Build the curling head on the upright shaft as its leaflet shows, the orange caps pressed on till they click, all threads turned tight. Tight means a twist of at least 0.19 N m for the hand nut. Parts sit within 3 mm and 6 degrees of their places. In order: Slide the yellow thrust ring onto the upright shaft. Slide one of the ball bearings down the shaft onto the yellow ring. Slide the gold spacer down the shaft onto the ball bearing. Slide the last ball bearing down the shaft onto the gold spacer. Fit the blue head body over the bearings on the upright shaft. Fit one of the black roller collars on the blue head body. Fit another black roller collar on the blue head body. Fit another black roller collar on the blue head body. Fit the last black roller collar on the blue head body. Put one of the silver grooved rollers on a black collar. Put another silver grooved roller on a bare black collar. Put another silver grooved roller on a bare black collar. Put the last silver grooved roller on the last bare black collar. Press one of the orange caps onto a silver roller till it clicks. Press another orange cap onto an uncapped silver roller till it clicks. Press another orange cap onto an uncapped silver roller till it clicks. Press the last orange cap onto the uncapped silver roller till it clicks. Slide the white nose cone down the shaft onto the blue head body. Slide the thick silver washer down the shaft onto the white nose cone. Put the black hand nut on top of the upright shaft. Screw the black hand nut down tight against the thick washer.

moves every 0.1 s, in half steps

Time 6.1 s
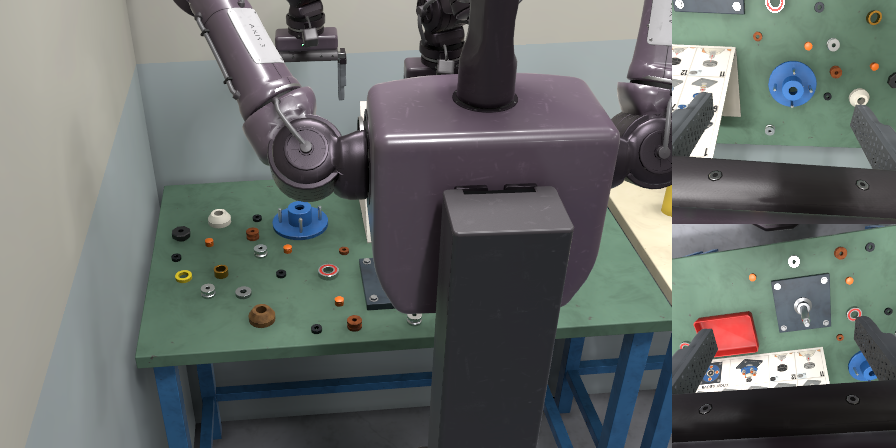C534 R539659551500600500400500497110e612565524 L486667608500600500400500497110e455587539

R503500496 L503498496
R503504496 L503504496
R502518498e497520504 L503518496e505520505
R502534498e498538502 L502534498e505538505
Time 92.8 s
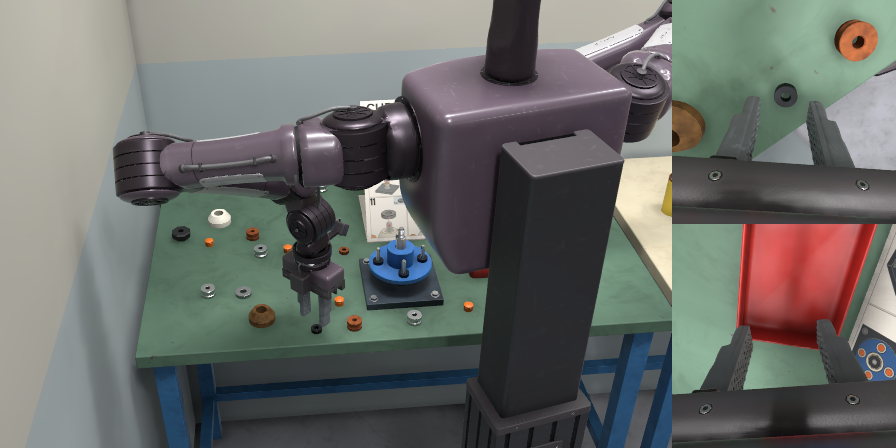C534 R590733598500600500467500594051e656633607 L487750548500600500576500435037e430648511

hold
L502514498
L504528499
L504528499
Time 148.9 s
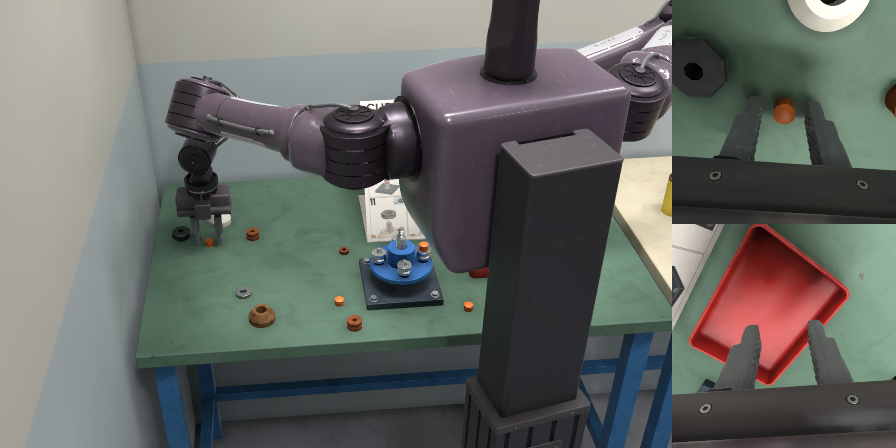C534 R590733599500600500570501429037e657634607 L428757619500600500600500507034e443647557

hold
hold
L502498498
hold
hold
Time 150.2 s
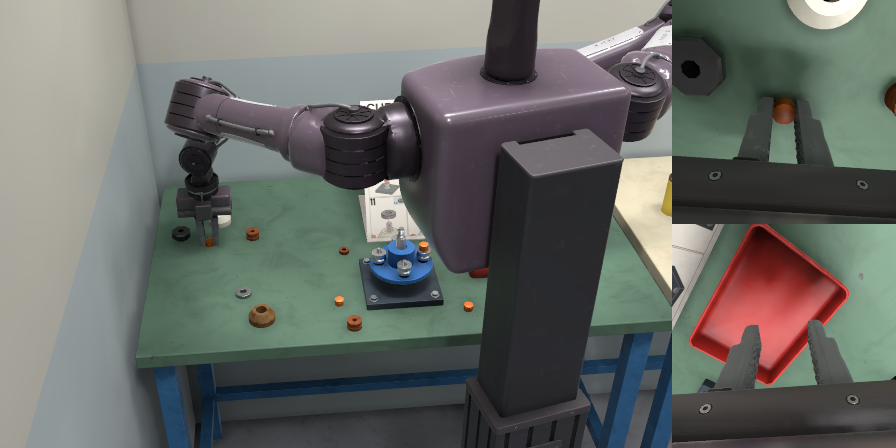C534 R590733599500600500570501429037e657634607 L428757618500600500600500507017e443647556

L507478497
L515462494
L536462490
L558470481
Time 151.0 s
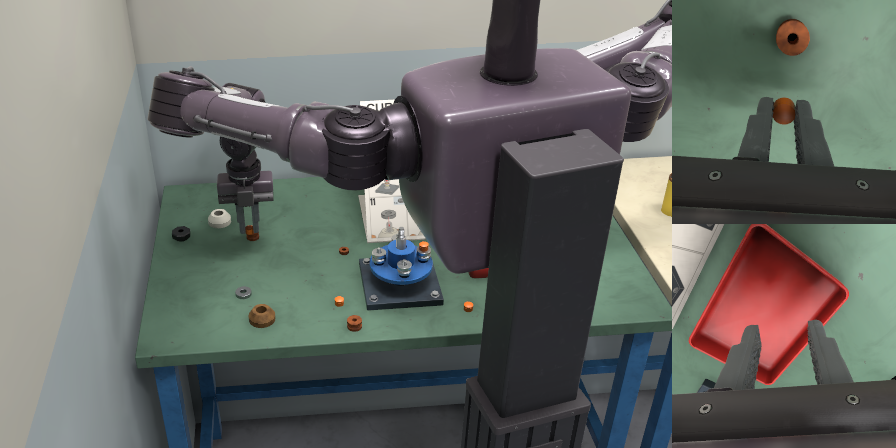C534 R590733599500600500570501429037e657634607 L451745613500600500600500507017e438640548

L594470472
L596470473
L596472473
L594472472
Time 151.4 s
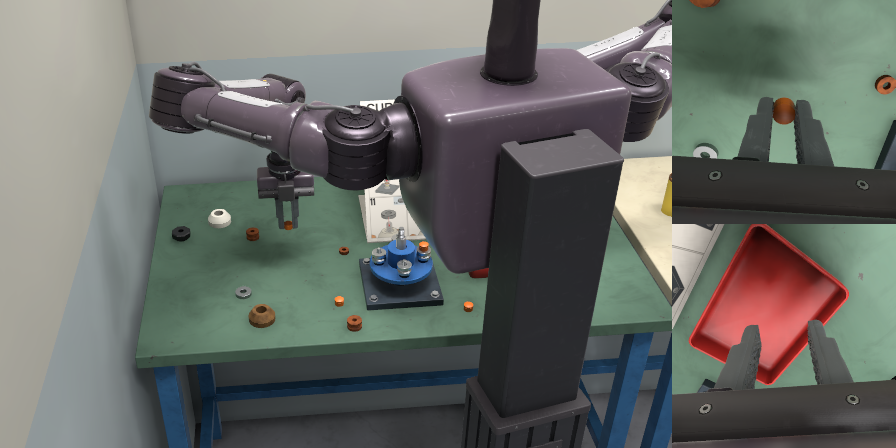C534 R590733599500600500570501429037e657634607 L475738606500600500600500507017e438638549

L594470472
L593470474
L593472474
L596472473e535474548
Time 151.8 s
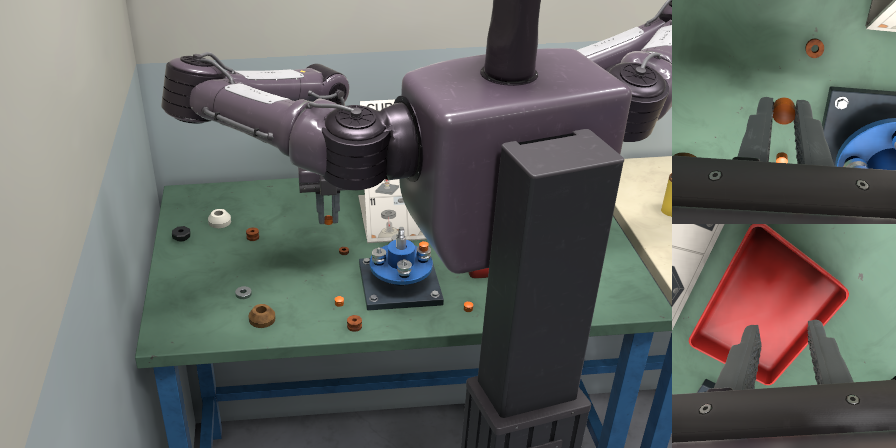C534 R590733599500600500570501429037e657634607 L493732601500600500600500507017e442637555

L596472473e544464554
L594470472e550460553
L594470472e555462551
L589472474e557476550
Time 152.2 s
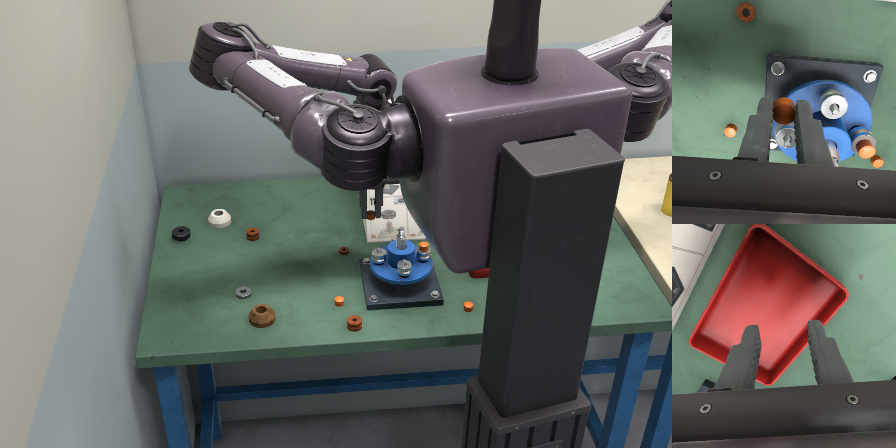C534 R590733599500600500570501429037e657634607 L517725595500600500600500507017e453628567

L575478478e552482541
L555486483e546470528
L532500487e532482517
L513512492
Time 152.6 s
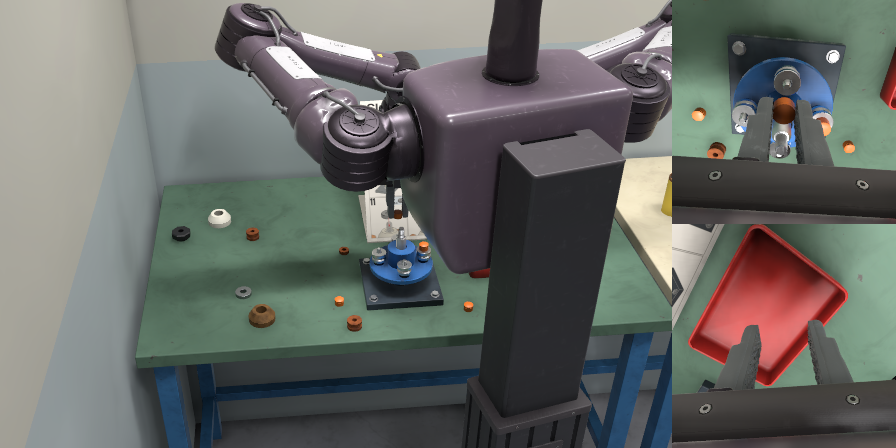C534 R590733599499600500570501429037e657634607 L528724592500600500600500507017e463623574

L503512496
hold
hold
hold
hold
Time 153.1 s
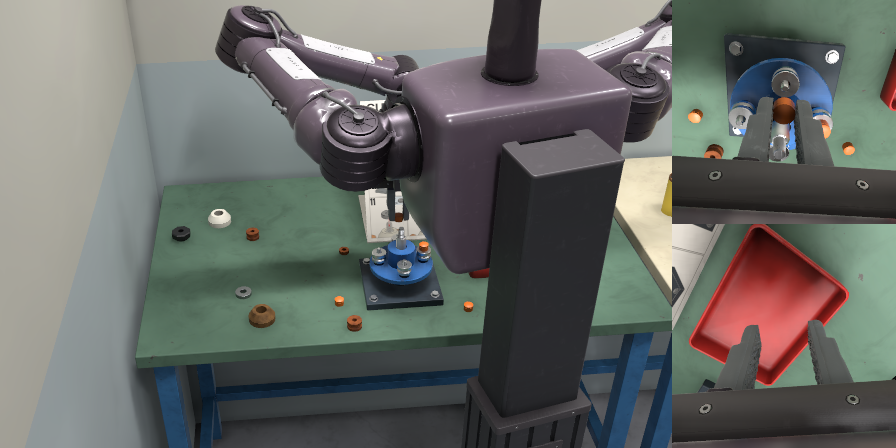C534 R590733599499600500570501429037e657634607 L528725592500600500600500507017e463624574

hold
hold
L496500499
hold
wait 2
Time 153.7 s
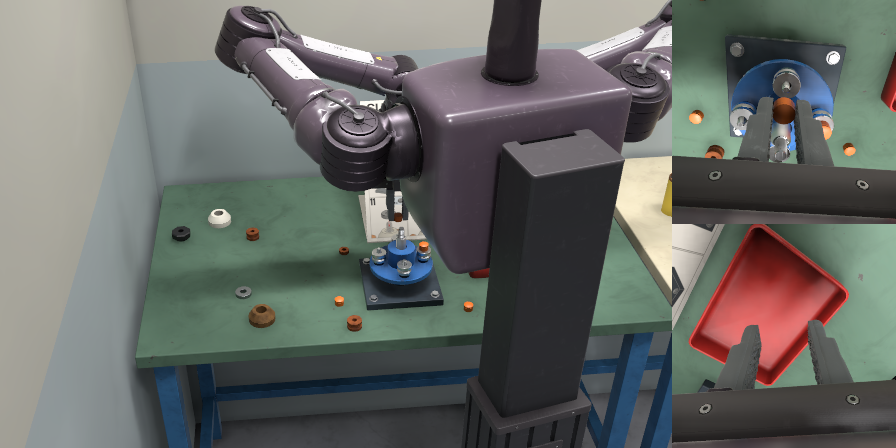C534 R590733599500600500570501429037e657634607 L527725592500600500600500507017e463624574

L500520498
L502542498
L502540498
L500530498
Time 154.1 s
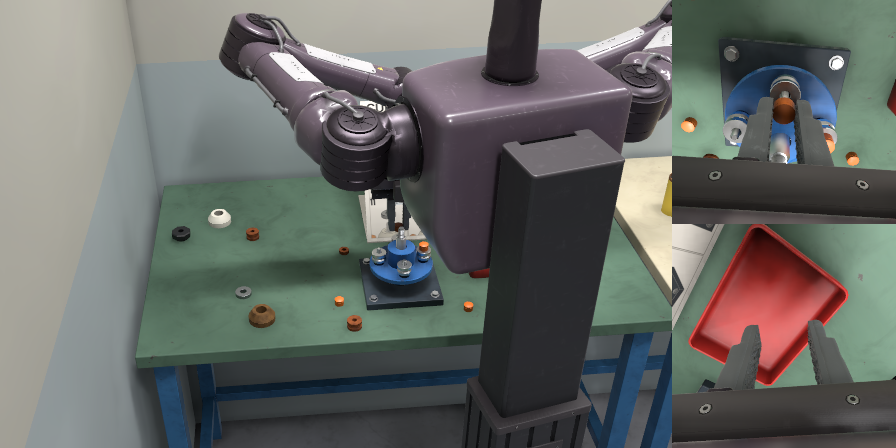C534 R590733599500600500570501429037e657634607 L528732592500600499600500507017e464629576

L498524498
L496520497
L496518497
L498516498
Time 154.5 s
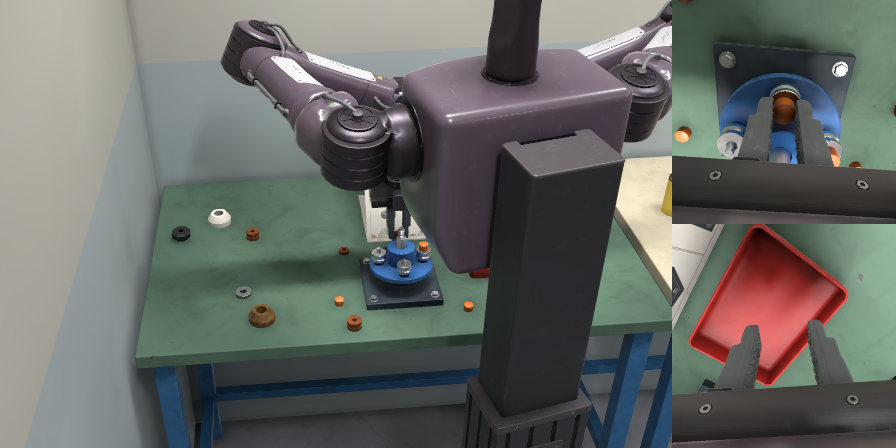C534 R590733599499600501570501429037e657634607 L528736592500600500600500507017e465632577

L496514497
hold
L497506495
L497498495
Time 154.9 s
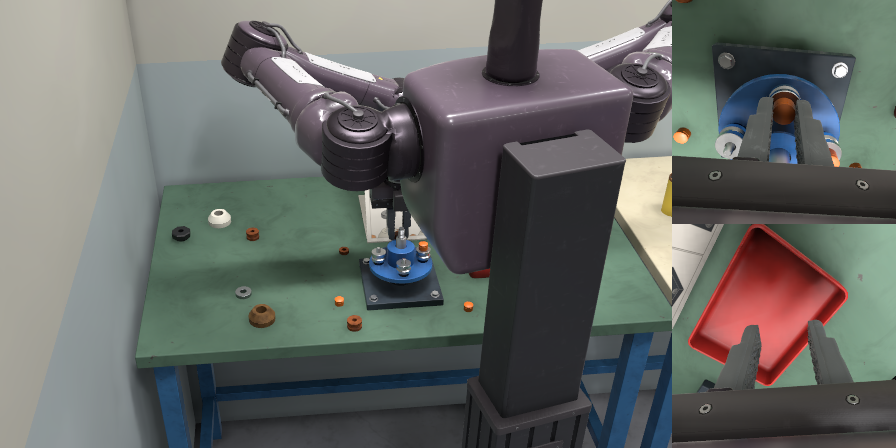C534 R590733599499600500570501429037e657634607 L528736592500600500600500507017e465632577

L497494495
L497492495
L498492498
hold
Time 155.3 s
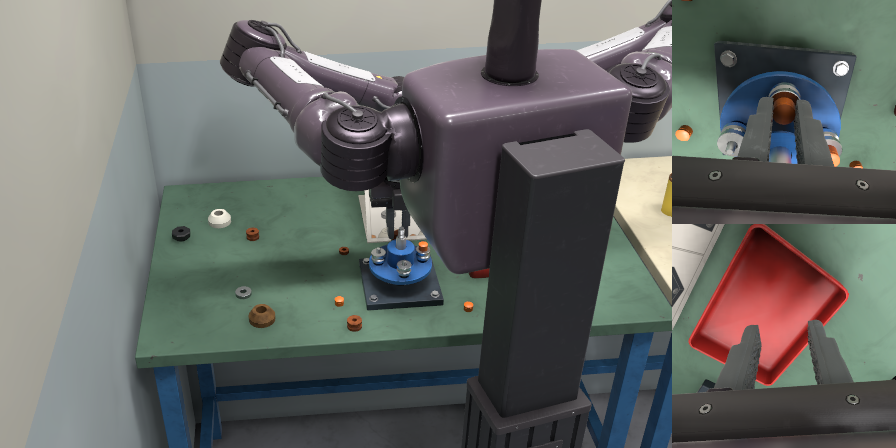C534 R590733599500600500570501429037e657634607 L528736592500600500600500507017e464631577

hold
L498498498
L498500498500500500510
hold
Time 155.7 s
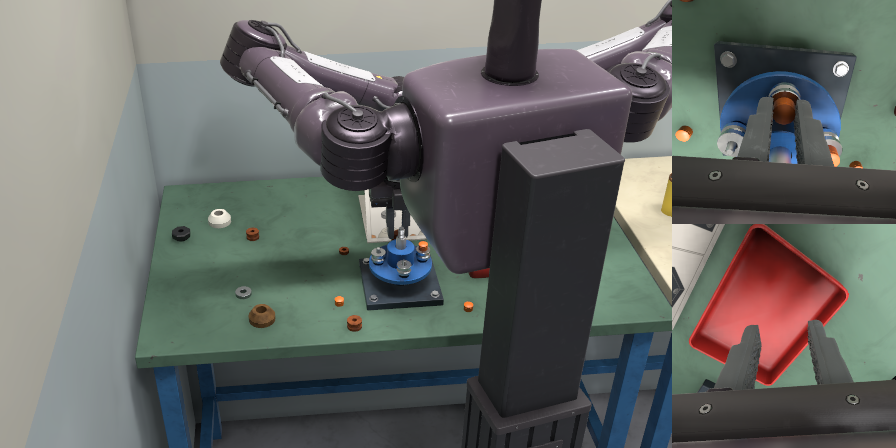C534 R590733599499600500570501429037e657634607 L528736592500600499600500507017e464631577

hold
L500500498
hold
hold
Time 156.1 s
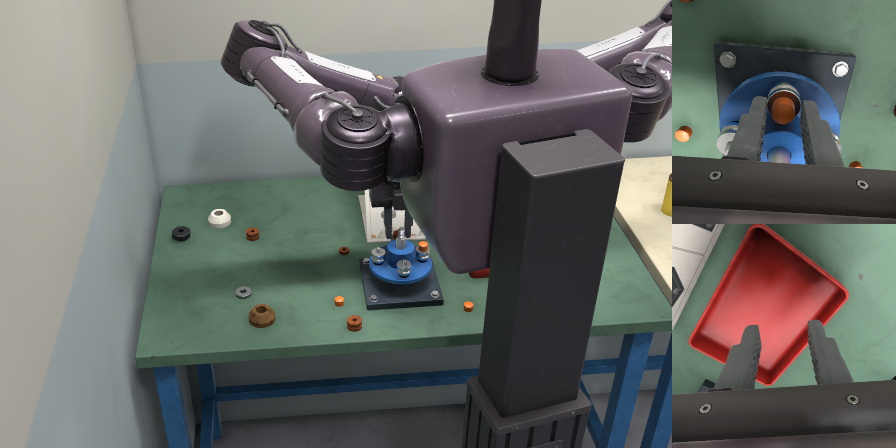C534 R590733599500600500570501429037e657634607 L528736592500600499600500507027e465631577

R497500493500500498497 L498494498
R485506479 L498472498
R470516463500498500500 L494452497e496468489
R454524444500496500500 L483452495500498500500
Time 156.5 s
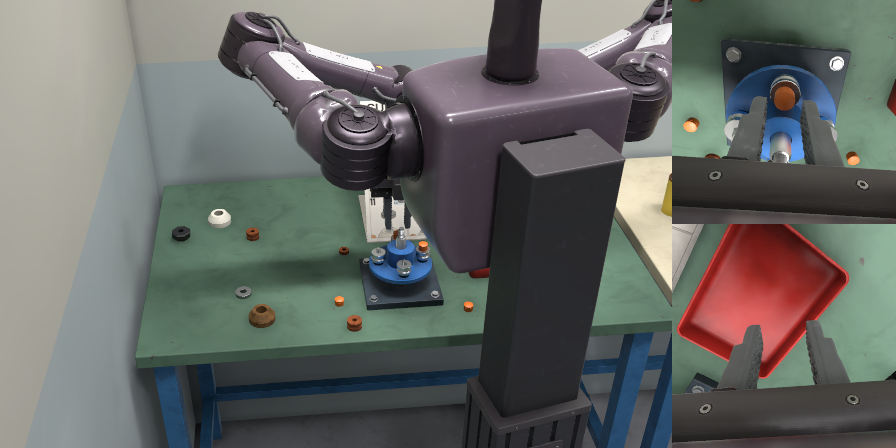C534 R586736593500600500571500429034e651635611 L527729592500600500600500507027e464628575

R446528433500496500500 L468466495500492500507
R442530430500496500500 L449494492500482500500
R442530430500496500500e385534534 L433516487500472500500
R443530428500496502500e385538520 L430524467500468500500
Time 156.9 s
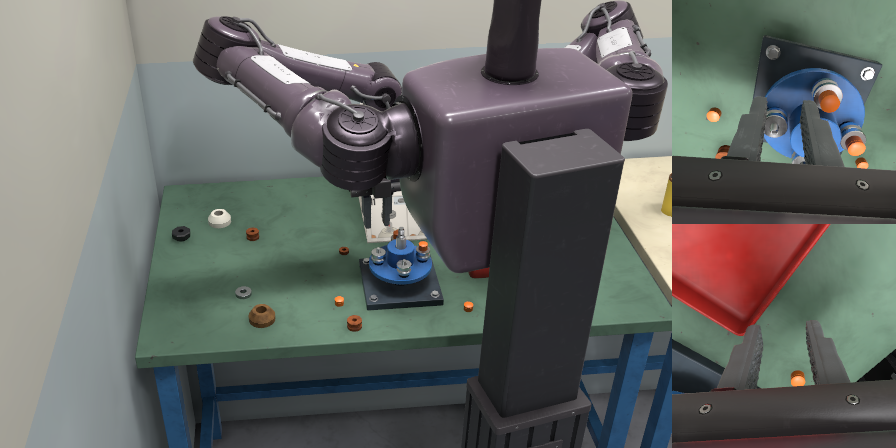C534 R573743578500600500573500432034e627642620 L515729590500600500597500524029e455626568

R444530430500494502500e389542509 L436524445500466500500
R448530431500494500500 L446520431500464500500
R451526437500496500500 L453518428500466502500
R463520452 L457522430500470502500
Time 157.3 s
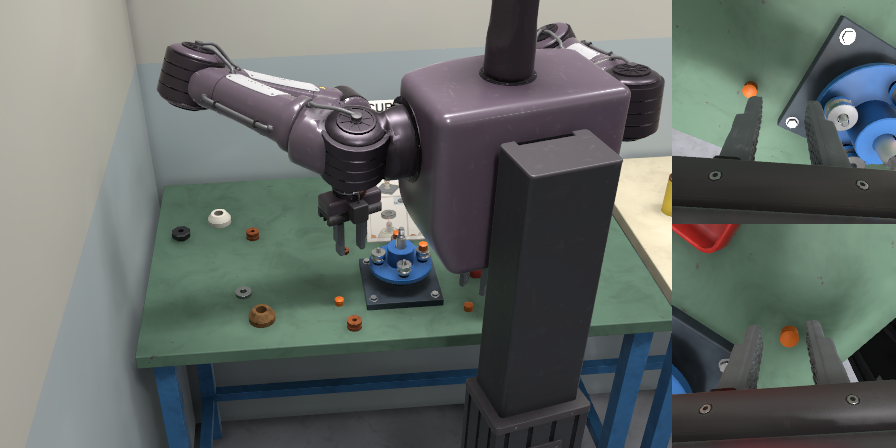C534 R561749564500600500575500434034e602652620 L502734575500600500588500548034e442631554

R479514468500498500500 L463532437500474500500
R492506487 L475552455500486500500e474546457
R499502496 L486566473e483560477
L494560489500500502500e492558489
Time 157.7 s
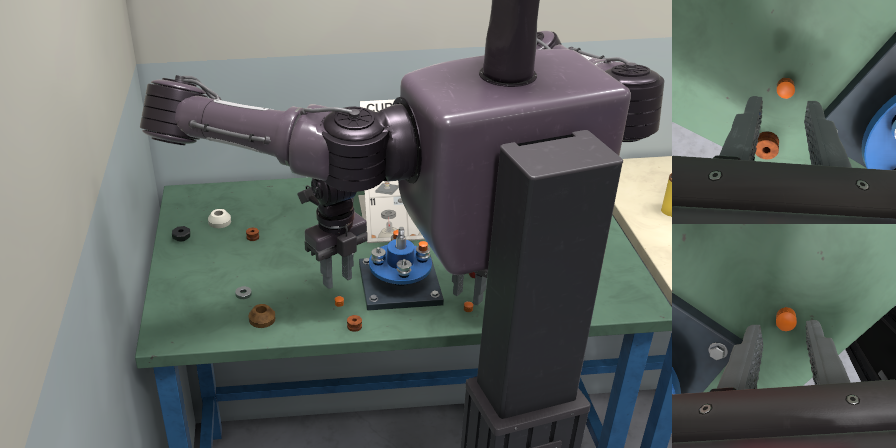C534 R559751561500600500576500435034e596655618 L497746567500600499583500556034e436641544

L500544498
L502522498
hold
R502498498
